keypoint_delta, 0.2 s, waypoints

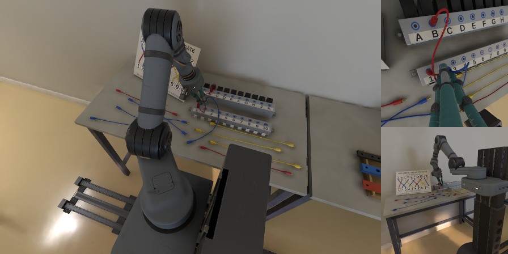R 67 705 655, 37 92 9, 91 -38 19, 17. Base. Camera 799, 0 82 57, 100 0 0

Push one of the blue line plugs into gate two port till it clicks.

R501512502513495497483509491
